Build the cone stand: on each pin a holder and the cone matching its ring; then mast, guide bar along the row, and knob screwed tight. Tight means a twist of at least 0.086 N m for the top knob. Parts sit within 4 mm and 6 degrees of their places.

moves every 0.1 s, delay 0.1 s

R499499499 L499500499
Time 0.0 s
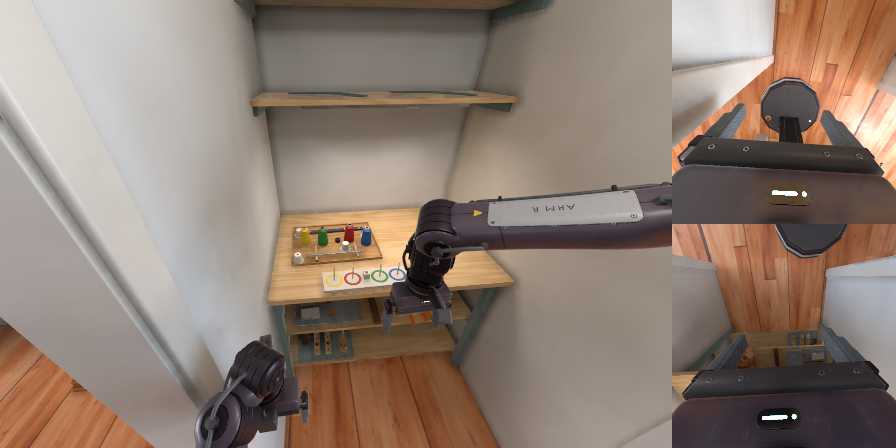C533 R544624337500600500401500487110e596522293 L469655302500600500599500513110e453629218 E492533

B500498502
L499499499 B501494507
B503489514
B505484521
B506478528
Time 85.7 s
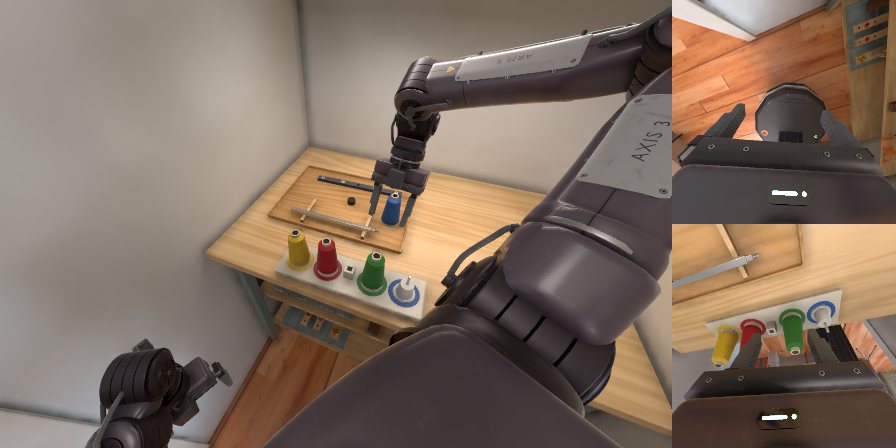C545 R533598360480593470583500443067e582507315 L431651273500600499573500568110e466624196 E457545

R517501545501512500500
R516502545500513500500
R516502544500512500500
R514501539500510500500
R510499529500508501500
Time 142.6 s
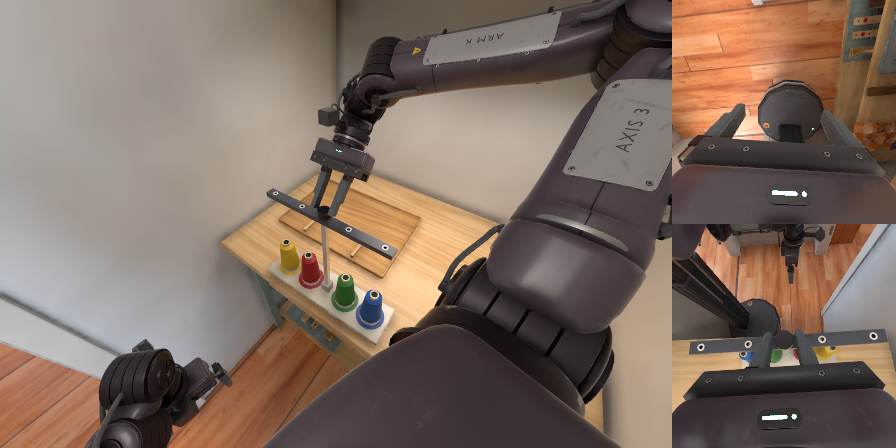C545 R494579342463577448418500557037e576504318 L432651273500600499573500568110e467624196 E457545

hold
R501500498502500498500
R501502499511500493500
R500504499520500487500
R500505498524500483500e480475486
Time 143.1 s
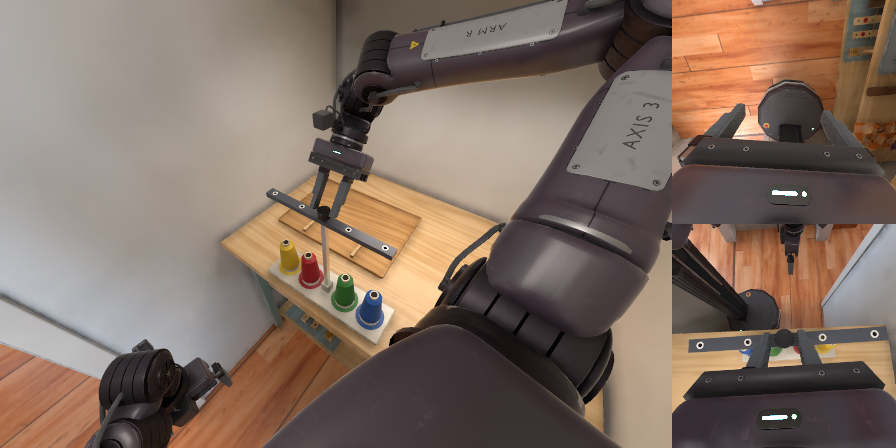C545 R494580342469585457418499557037e575502316 L432650273500600499573500568110e467624195 E457545

R500505499525500482500e480483493
R501504501526500482500e480488498
R503503501524497484500e480492503
R502501500514484492500e489502510
R500500499504472498500e499511515
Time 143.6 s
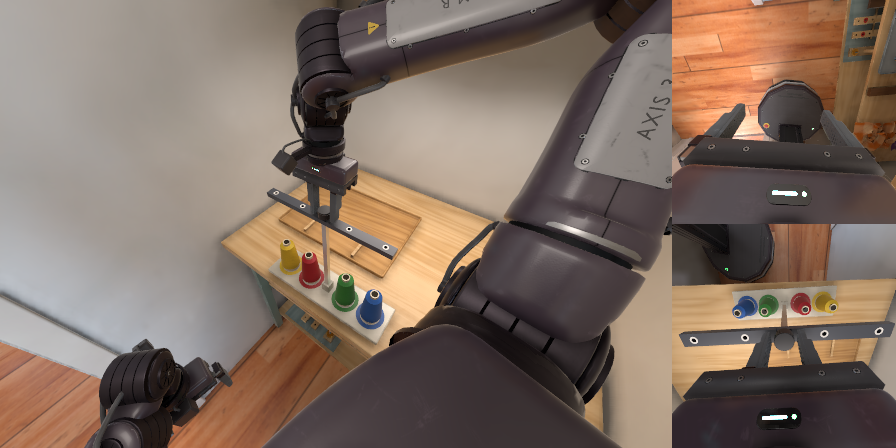C545 R495582343499600499415500553037e565493313 L432651273500600500573500568110e467624196 E457545

R501499499500467500500e501510512
R501499499500469500483
R500499498500482500500
R499499497500494500500
hold
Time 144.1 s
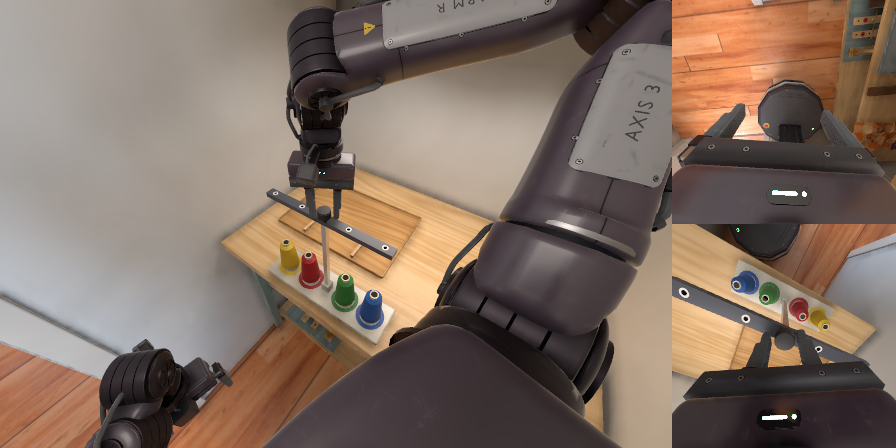C545 R495582342500600500400500508037e565495316 L432651273500600499573500568110e467624196 E457545

hold
hold
hold
hold
R500499498500522500500
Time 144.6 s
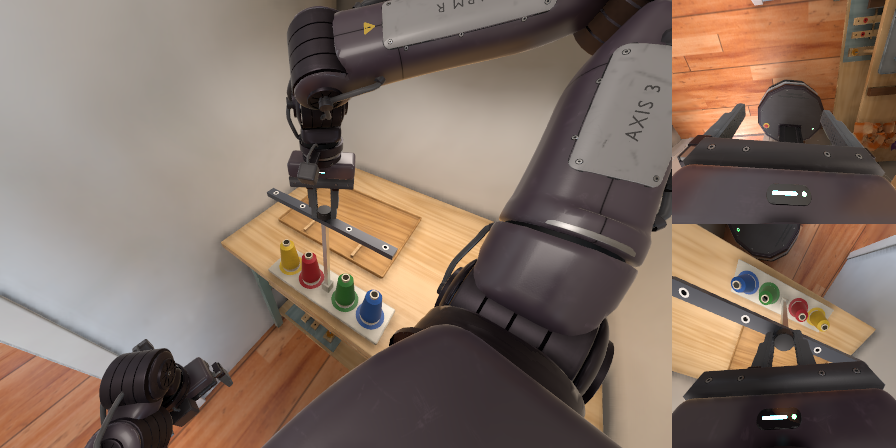C545 R495582343500600500400500508027e565495316 L432651273500600499573500568110e467624196 E457545

R500499498500543500490
R500499499500550500500
R500499499500551499500e500508509
R500499498500551499500
R500500498500551499500
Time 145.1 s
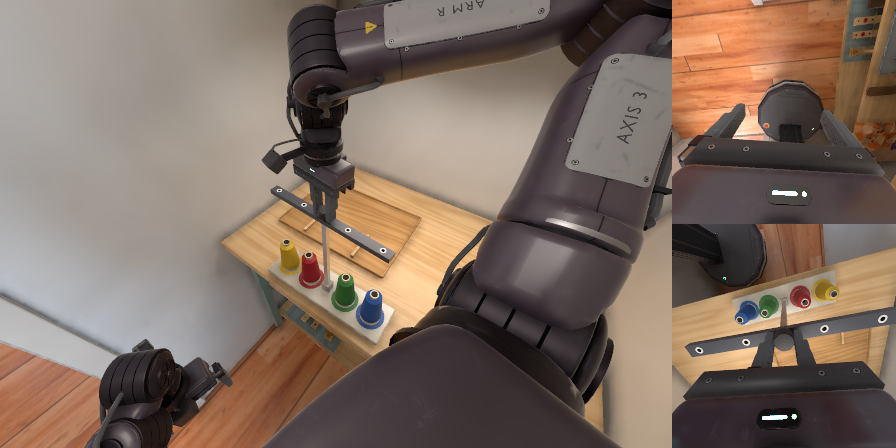C545 R495582343500600500437500578027e566498319 L432650273500600499573500568110e467624196 E457545

R501500498500551499500e498499500
R501500498500551500500
R501500498500551500500
R500500498500551499500e497498501
R500500498499551499500e496494498
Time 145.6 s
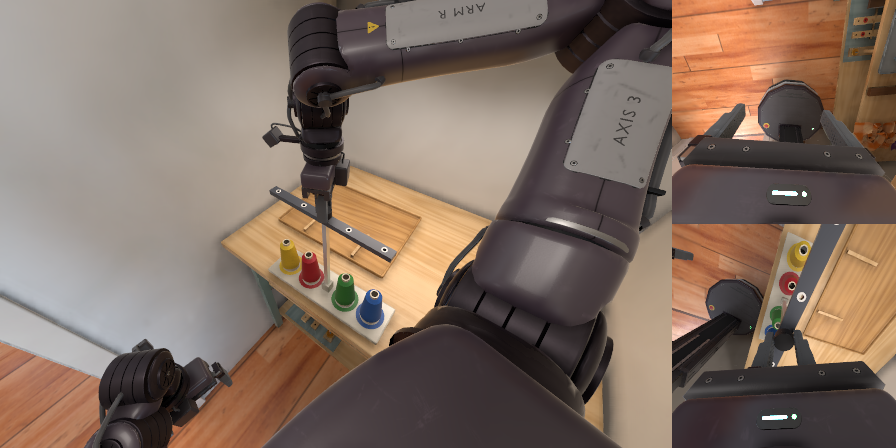C545 R495582343500600500529500596027e567500321 L432650273500600500573500568110e467624196 E457545

R500500498500551499500
R500500498500551500500
R501500498500551500500e499500499
R501500499500551500500
R500500498500551500500
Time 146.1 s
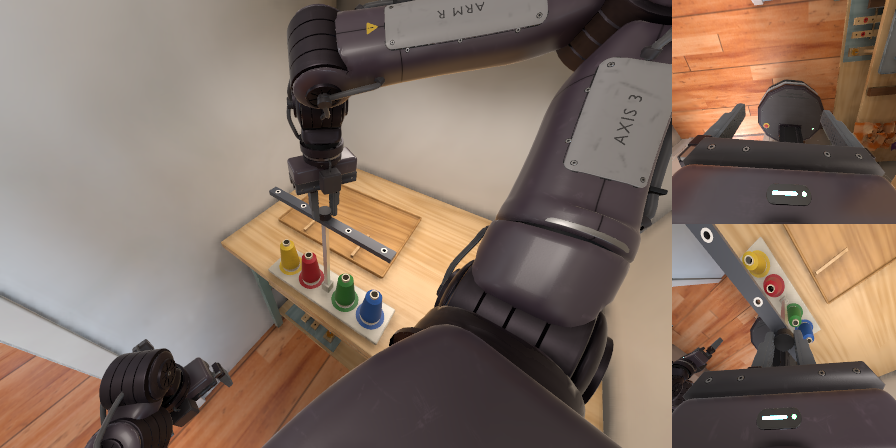C545 R495582343500600500596500529027e566499320 L432650273500600499573500568110e467624196 E457545

R500500498500551499500e496498501
R500500498499551499500e496495498
R500500498500551500500
R500500498500551499500
R500500499499551499500e496497499
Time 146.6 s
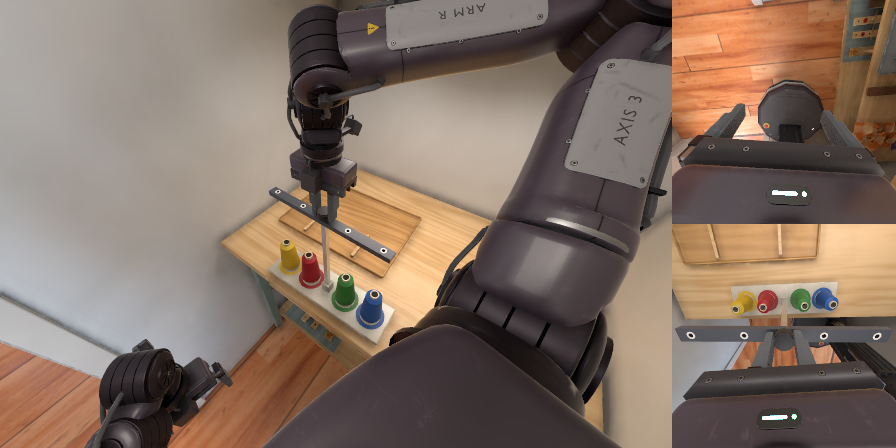C545 R495582343500600500578500438027e567500320 L432651273500600500573500568110e467624196 E457545

R500500499499551500500
R501500498500551499500
R500500498500551499500e497496499
R500500498499551500500
R500500498500551500500
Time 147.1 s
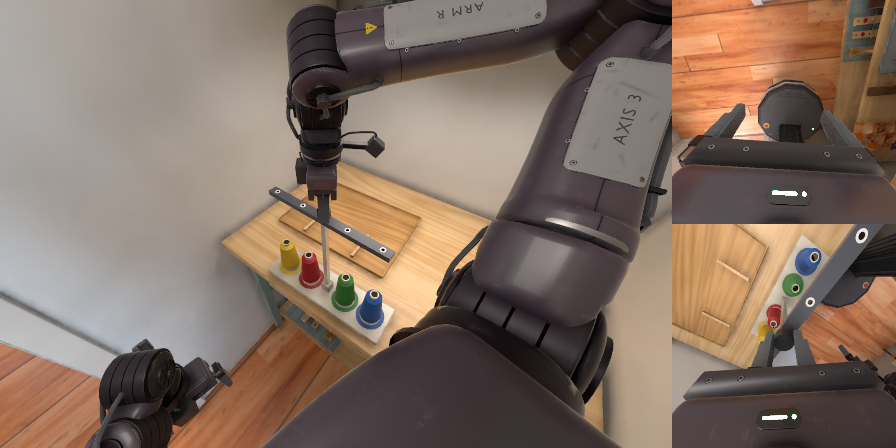C545 R495582343500600500492500400027e566500320 L432650273500600500573500568110e467624196 E457545

R500500498500551500500e498499500
R500500498499551500500e497495497
R500500498499551500500
R500500498500547500510
R500500499500529500500
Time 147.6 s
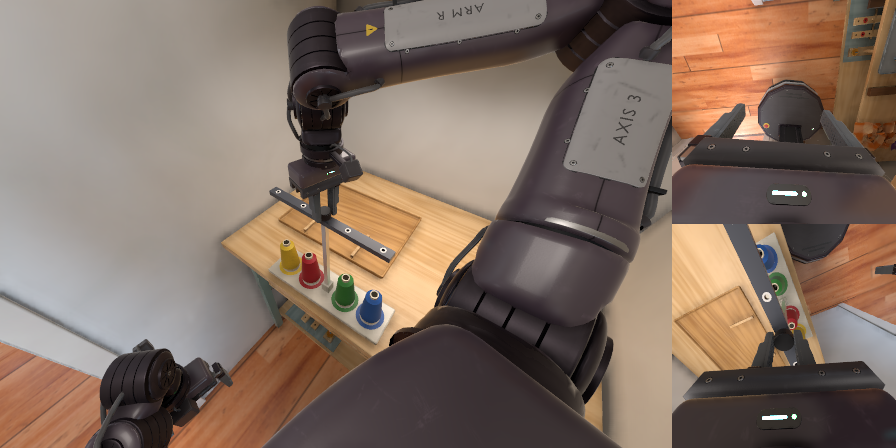C545 R495583343500600500414500450027e566500320 L432651273500600500573500568110e467624196 E457545

R500500499499510500500
hold
R500500498500500500500
hold
hold
hold
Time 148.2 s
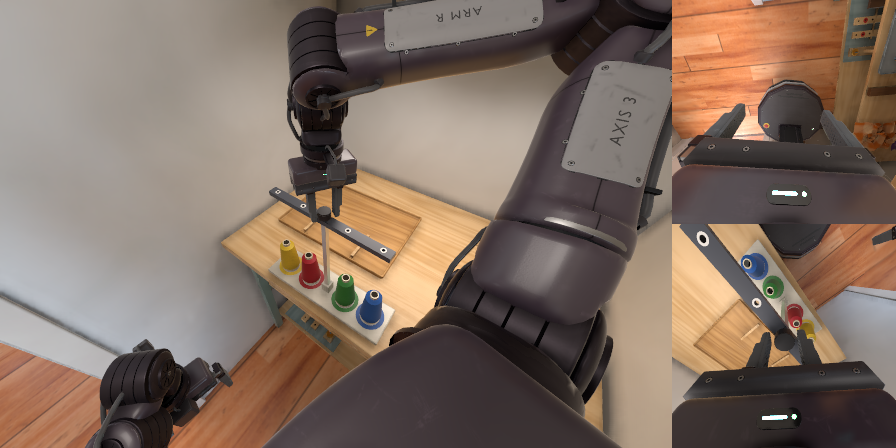C545 R495583342500600500406500466037e566501321 L432651273500600499573500568110e467624196 E457545

hold
R500499499500478500500
R500499499500457500500
R500499498500450500500
R500499498500449500500
R500499498501449501500
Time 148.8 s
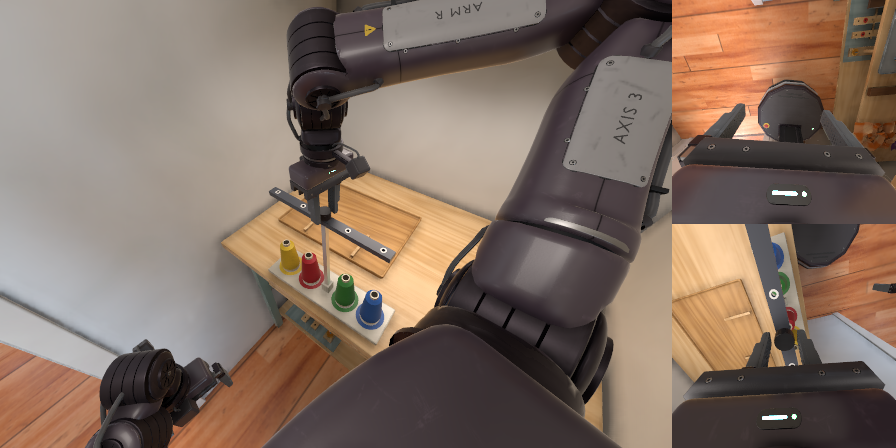C545 R495583342500600499435500424037e566499319 L432651273500600499573500568110e467624196 E457545

R500499498501449501500
R500499499500449500500e497498498
R500499499500449500500e497501502
R500499499500449500500
R500499498501449500500e499499500
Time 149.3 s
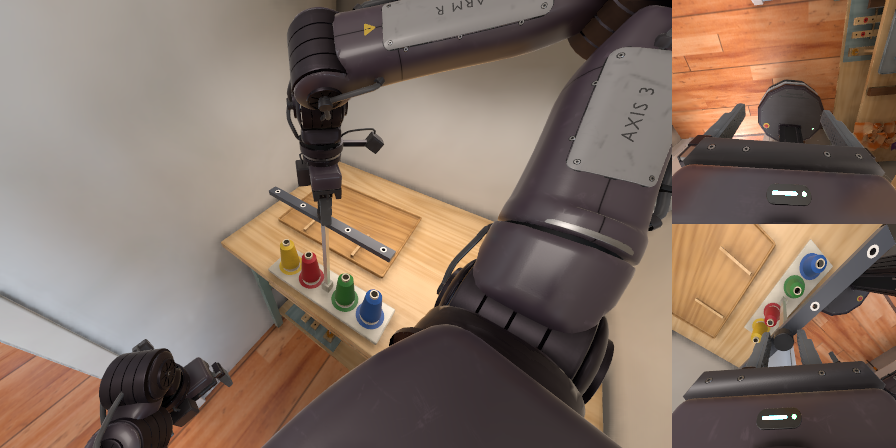C545 R495583343500600500527500404037e565497318 L432650273500600499573500568110e467624196 E457545

R500499497501449500500e500503503
R500499498500449500500
R500499499500449500500e498499500
R500499499500449501500e500502503
R500499499500449501500
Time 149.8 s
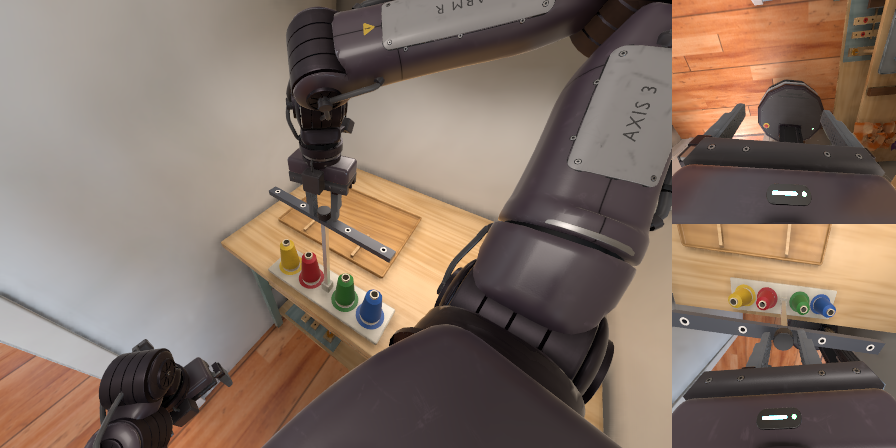C545 R495582343500600500595500469037e565496317 L432650273500600499573500568110e467624196 E457545

R500499499500449500500e497496497
R500499498501449500500e498501502
R500499498500449500500
R501499498500449500500e499501502
R500499498500449501500e500504504
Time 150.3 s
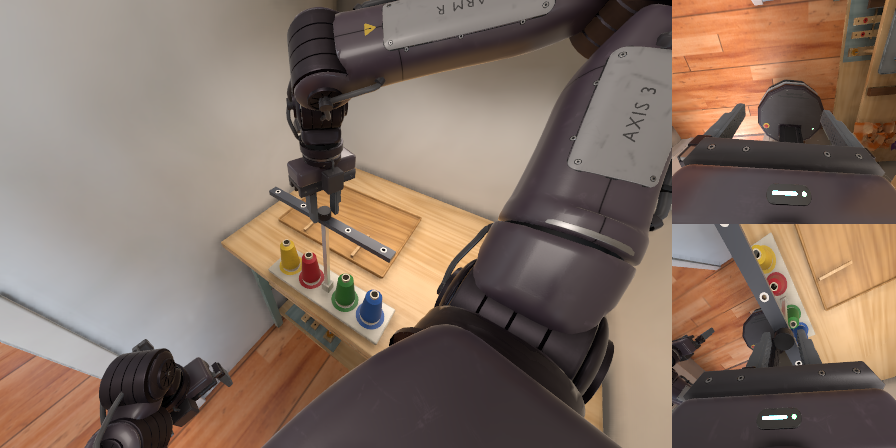C545 R495582343500600500573500568037e565496317 L432651273500600500573500568110e467624196 E457545

R500499498500449501500
R500499499501450500500e497496497
R500499498501449500500e498501502
R500499498500449500500
R500499499500449500500e499501502
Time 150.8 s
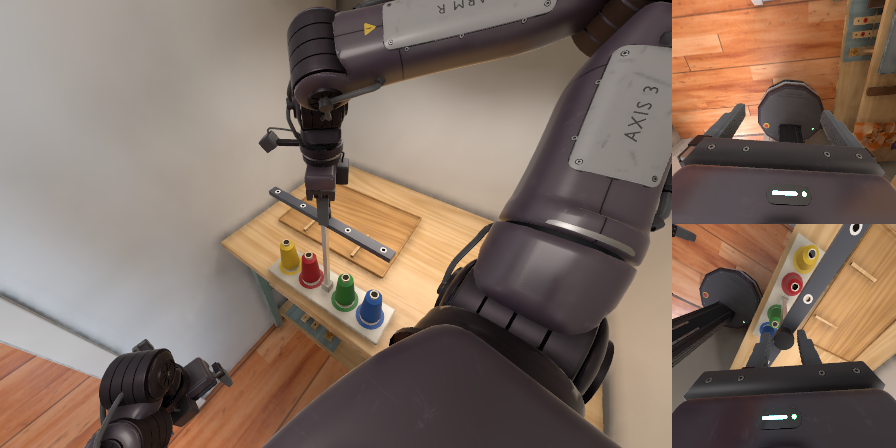C545 R495582342500600500484500599037e565496317 L432651273500600500573500568110e467624196 E457545

R500499499500449500500e499503504
R500499498500449500500
R500499498500449500500
R500499498500449500500e497495497
R500499498500453500483e500503504
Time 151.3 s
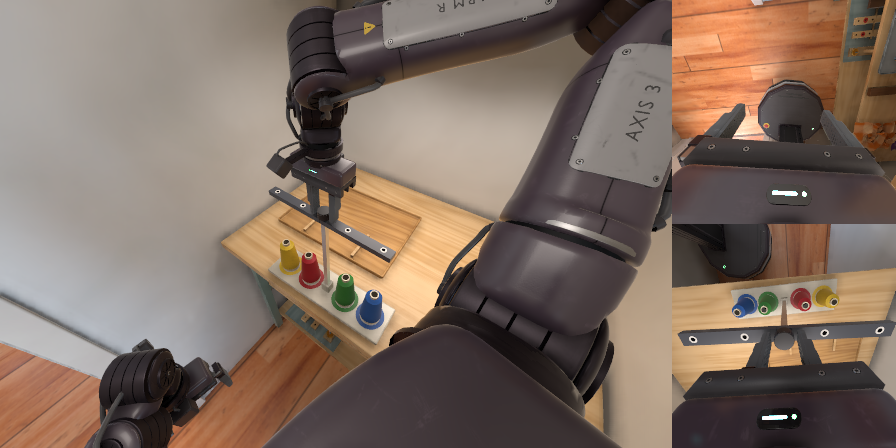C545 R495582342500600500409500543037e565495316 L432650273500600499573500568110e467624196 E457545

R500499499500471500500
R500499499500490500500
hold
R500499498
hold
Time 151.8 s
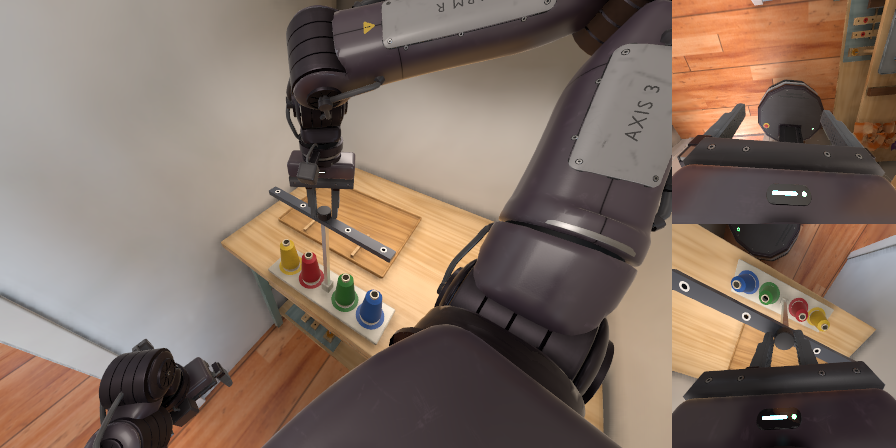C545 R495582342500600500400500508028e565495316 L432650273500600499573500568110e467624196 E457545

hold
hold
R500499498500522500490
R500499498500543500500
R500499499500550500500
R500499499500551500500
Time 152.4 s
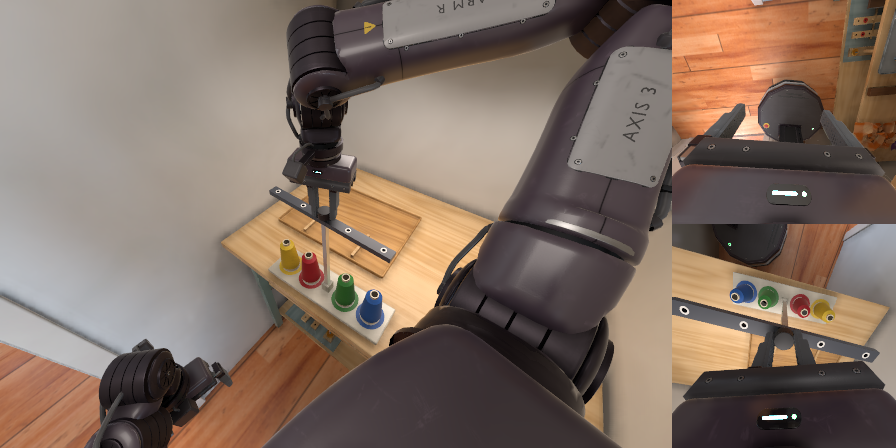C545 R495582342500600500408500539027e565497317 L432650273500600499573500568110e467624196 E457545

R500499498500551500500e501508509
R500499498500551499500
R500499498500551499500e498499500
R501499498500551500500
R501499497500551499500
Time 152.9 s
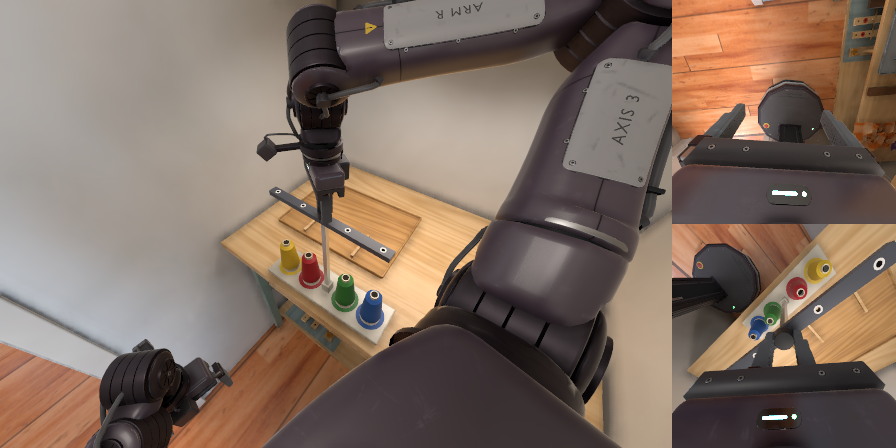C545 R495582343500600500481500598027e566499320 L432651273500600499573500568110e467624196 E457545

R500499498500551499500e497498501
R500499499500551500500e497496498
R500499498500551500500
R500499498500551500500
R500499498500551499500e497497499
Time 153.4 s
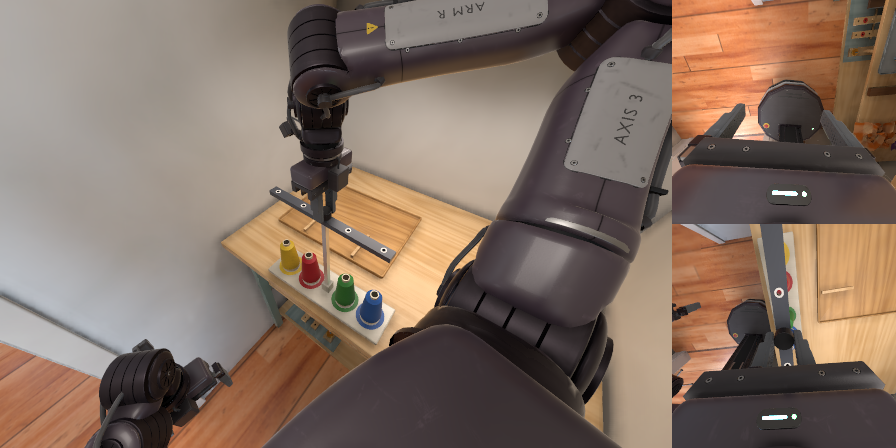C545 R495582343500600500571500571027e567500320 L432651273500600500573500568110e467624196 E457545

R500499498500551499500
R500499498500551499500
R501500498500551500500e497497498
R501500498500551500500
R501500498500551499500
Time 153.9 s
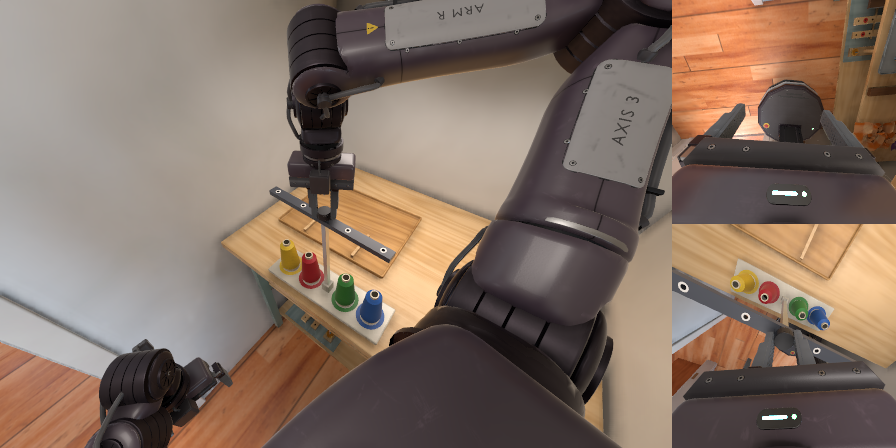C545 R495582342500600500596500472027e567500320 L432651273500600500573500568110e467624196 E457545

R500500499499551499500e496499501
R500500499499551499500e496496498
R500500498500551499500
R500500498500551499500
R501500498499551500500e497497499
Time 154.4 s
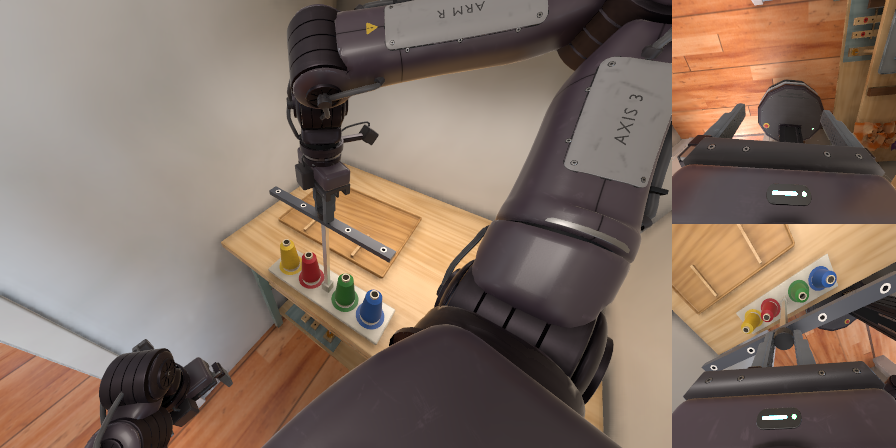C545 R495582343500600500540500408027e566500320 L432651273500600499573500568110e467624196 E457545

R501500498499551500500
R501500498499551500500
R500500498499551500500e497501501
R500500498499551500500e496497498
R500500498499551500500
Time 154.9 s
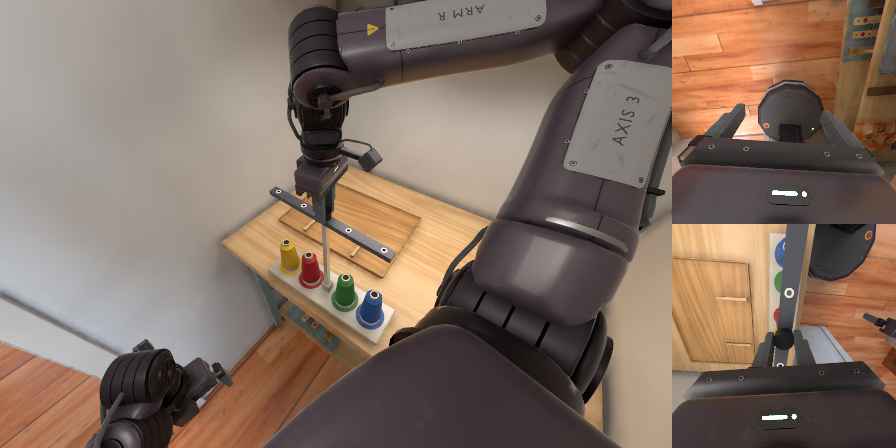C545 R495582343500600500446500416027e566500320 L432651273500600499573500568110e467624196 E457545

R500500498500547500510
R500500498500529500500
R500500498499510500500
hold
hold
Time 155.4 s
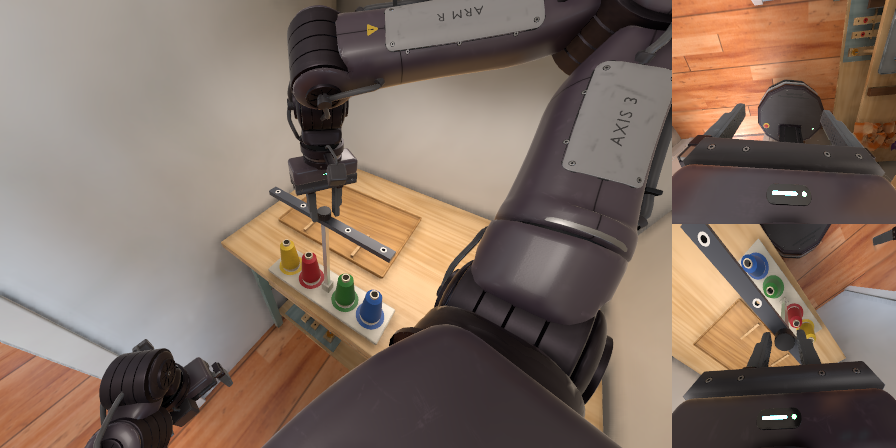C545 R495583342500600500406500466037e566501321 L432651273500600499573500568110e467624196 E457545

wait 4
R500498498
hold
hold
hold
R500500498501479500500
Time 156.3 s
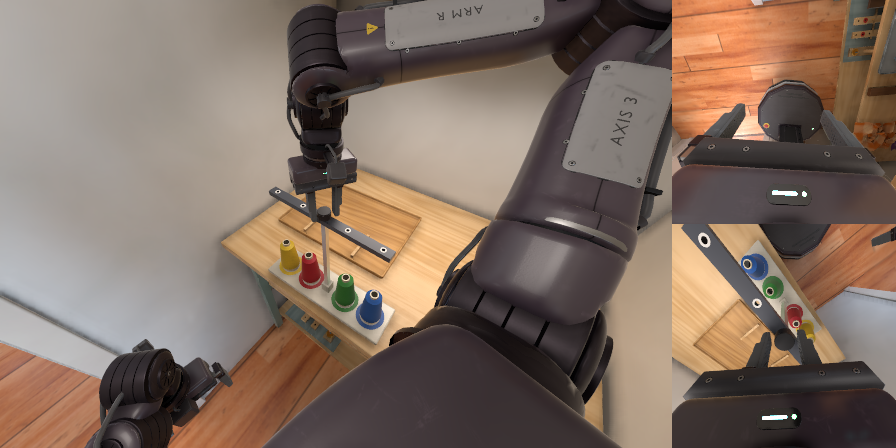C545 R495582342500600499406500465037e566501321 L432651273500600499573500568110e467624196 E457545

R500500499501457500500
R500499499500449500500
R500498498500449500500
R500498498500449500500
R500499498500449500500
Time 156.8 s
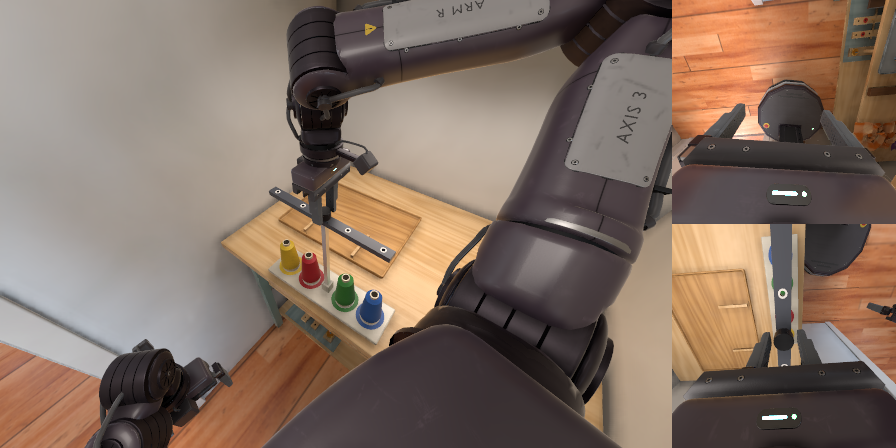C545 R495582342500600500452500412037e566498319 L432651273500600499573500568110e467624196 E457545

R500499499500450501500
R500499499500449501500e500502502
R500499498501449500500
R500500499501449500500e497499500
R500499498500449500500e499502503
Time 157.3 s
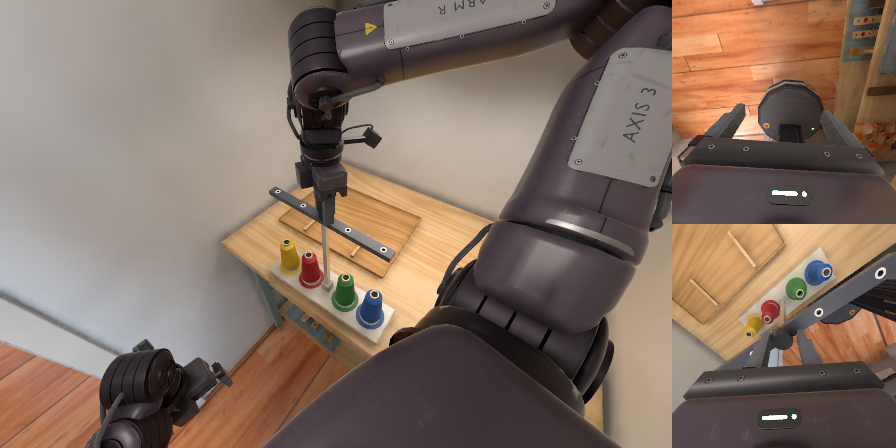C545 R495582342500600500545500411037e565496317 L432651273500600499573500568110e467624196 E457545

R500499498500449500500
R500499499500449500500e498498499
R500499498500449500500e499502503
R500499498500449501500
R500499499500449501500e499498499
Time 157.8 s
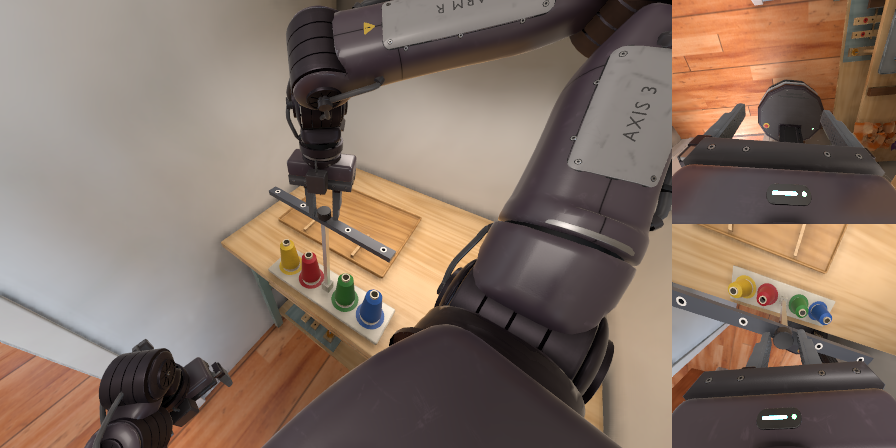C545 R495582342500600500599499487037e565496317 L432650273500600500573500568110e467624196 E457545

R500499498501449500500e499501503
R500499498501449500500
R500499499500449500500e498498499
R500499498500449500500e499502503
R500499498500449500500
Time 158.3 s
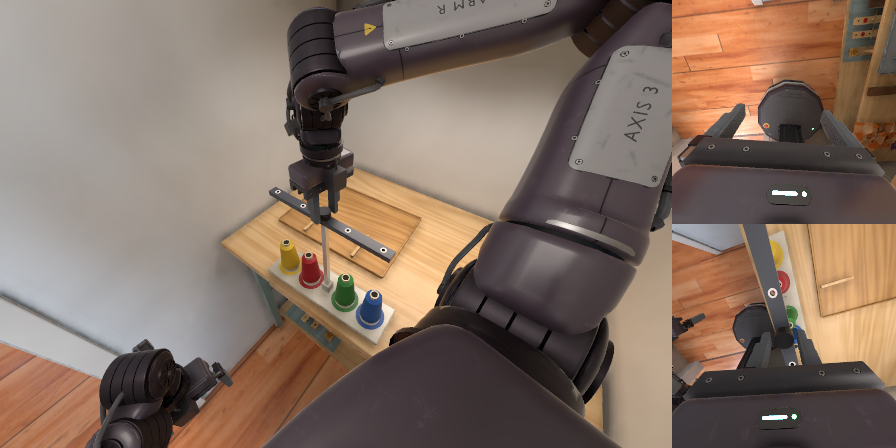C545 R495582342500600500558500581037e565496317 L432651273500600500573500568110e467624196 E457545

R500499499500449500500e498498498
R500499498500449500500e500503503
R500499498500450501500
R500499499500449501500e498498499
R500499498500449500500e498500502
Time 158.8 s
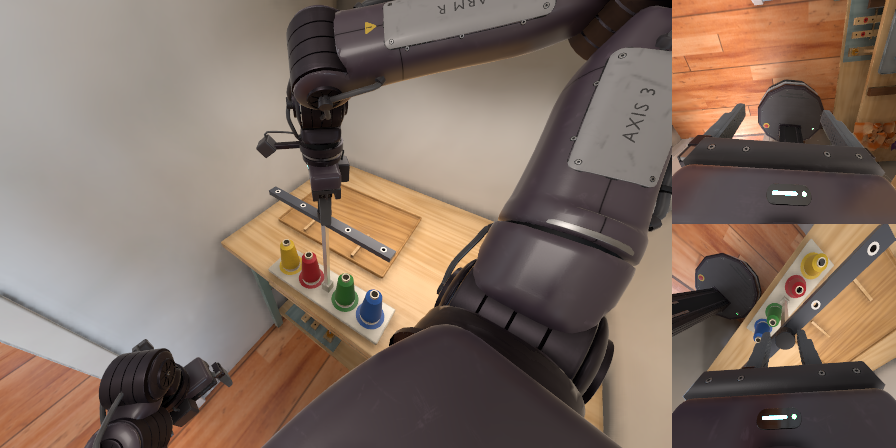C545 R495582342500600500475500597037e566496317 L432650273500600499573500568110e467624196 E457545

R500499498500449500500
R500499499500449500500e496496497
R500499499501449500500
R500499498500453500483
R500499498500471500500
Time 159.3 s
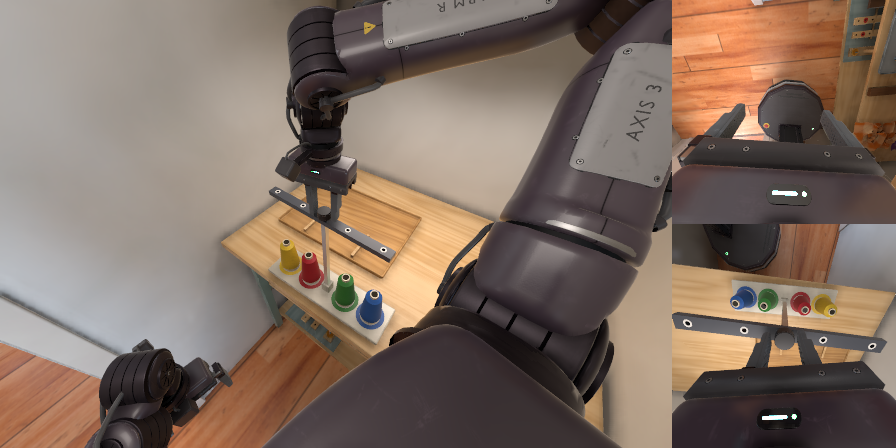C545 R495582342500600500406500534037e565495315 L432651273500600499573500568110e467624196 E457545

R500499498500490500500
hold
R500499499500500500500
hold
hold
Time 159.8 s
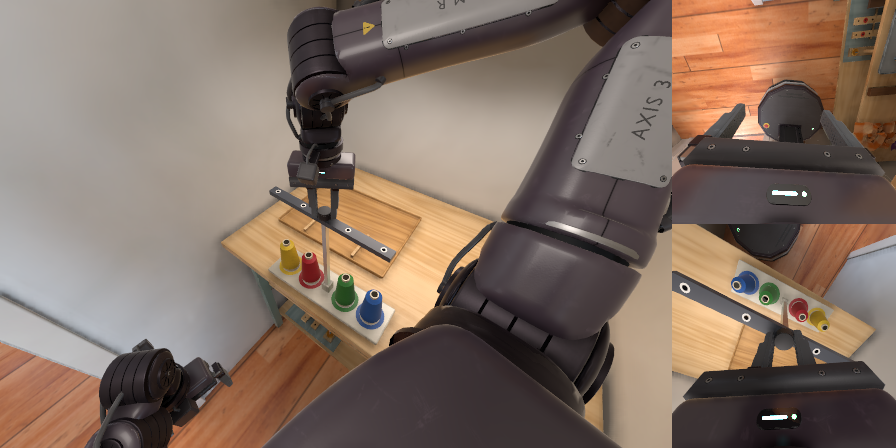C545 R495582342500600500400500508027e564493314 L432650273500600499573500568110e467624196 E457545

R500499498
R500499498500500500490
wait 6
R500499498500522500500
R500499498500544500500
R500499499500550500500
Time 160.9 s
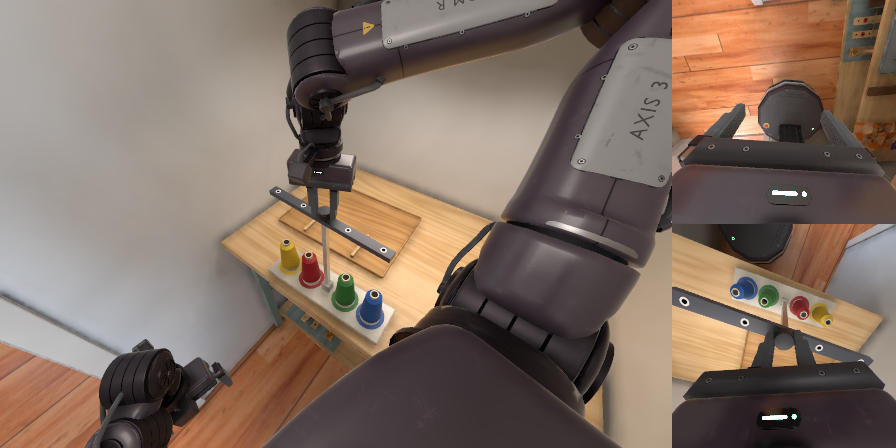C545 R495582342500600500405500531027e564494315 L432650273500600500573500568110e467624196 E457545

R500499499500550500500
R500499498500551500500e501509510
R500499498500551499500
R501499498500551499500
R501499498500551499500
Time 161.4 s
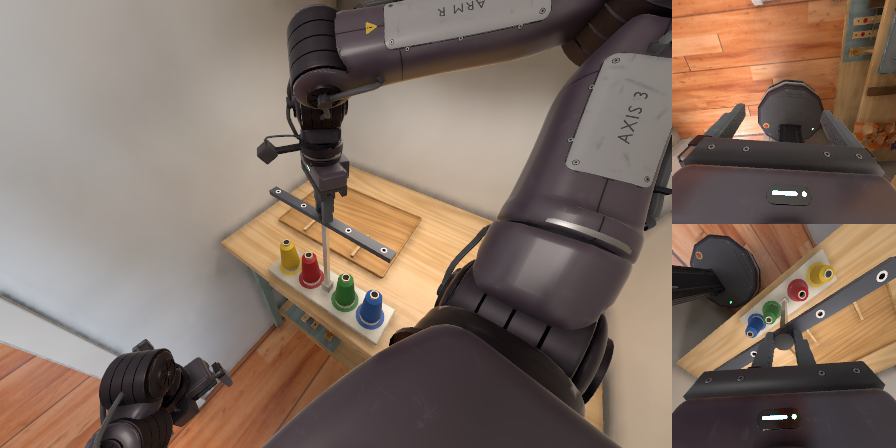C545 R495582342500600500471500596027e566498319 L432651273500600500573500568110e467624196 E457545

R500499498500551499500
R500499498500551500500e497499500
R500499498500551500500
R500499498500551500500
R500500498500551500500e497497499
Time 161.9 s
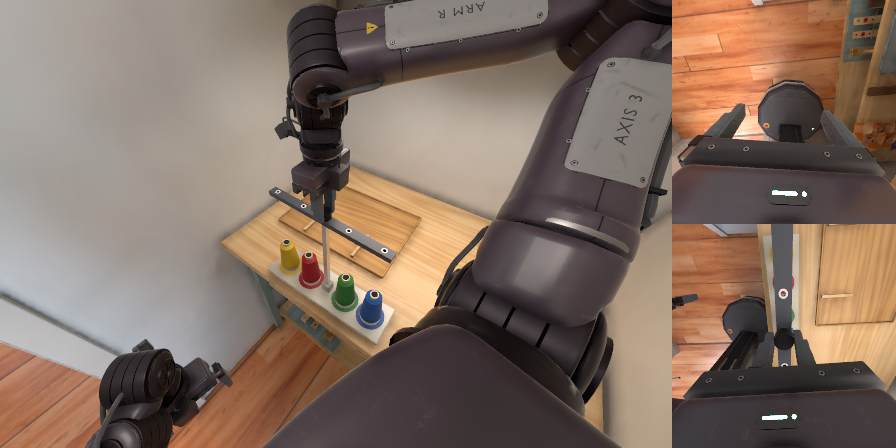C545 R495582342500600500563500577027e566499320 L432651273500600499573500568110e467624196 E457545

R500500498499551500500
R501500498500551500500
R500500498500551499500e497498499
R500500499499551499500
R500500498500551499500
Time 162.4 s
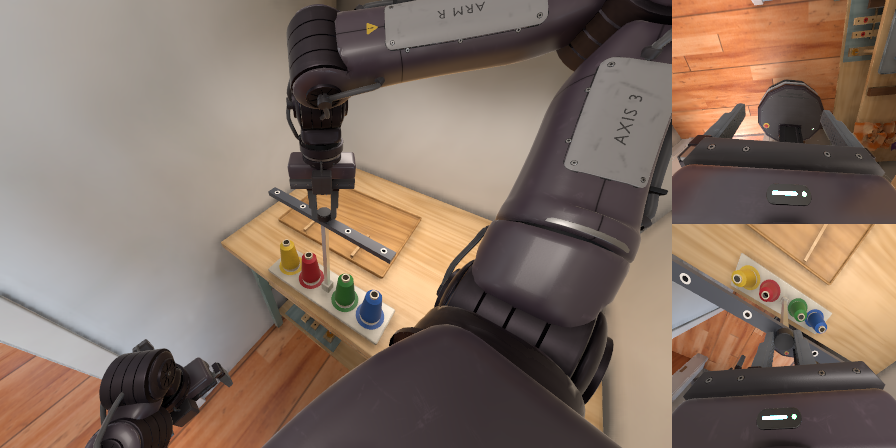C545 R495582342500600500600500491027e566499320 L432651273500600499573500568110e467624196 E457545

R501500498500551499500e498501502
R501500498500551500500e498496497
R501500498500551499500
R500500498499551499500
R500500498499551499500e496498500
